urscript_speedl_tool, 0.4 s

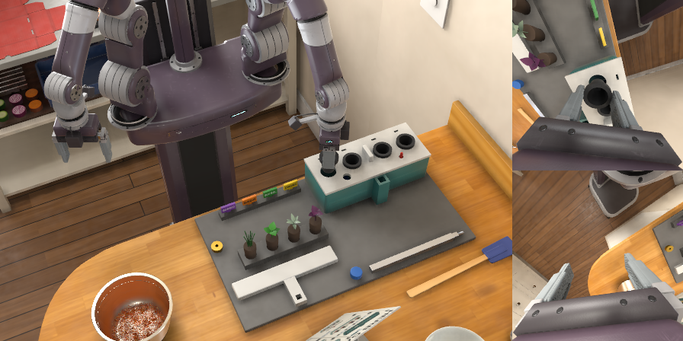R -469 1258 1099, 0 100 0, 100 0 -4, 94. L 122 1352 1155, 0 100 0, 12 0 99, 49. Base. Camera 1519, -4 77 64, 100 5 0

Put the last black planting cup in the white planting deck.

speedl(in_tool([0.000, 0.000, 0.000, 0.00, 0.00, 0.00]), a=5) # right
rq_move(0) # right
speedl(in_tool([0.002, 0.002, 0.036, 0.00, -0.01, 0.00]), a=5) # left
rq_move(150) # left
set_base([0.000, 0.000, 0.000])
